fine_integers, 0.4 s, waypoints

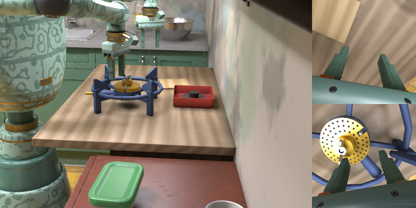R 380 110 122, 0 0 -100, 1 -100 0, 51. L 347 415 176, 1 1 -100, -70 -72 -1, 52. Base. Camera 1099 -969 473, -43 84 -34, 88 47 2
37993,10958,12201,31399,113,-70,5139,34695,41489,17650,-28992,11807,-19,5213,0,0,0

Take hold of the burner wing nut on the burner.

40652,13260,11813,31388,1739,-178,4442,34714,41506,17632,-28996,11810,-22,5213,7,6,1
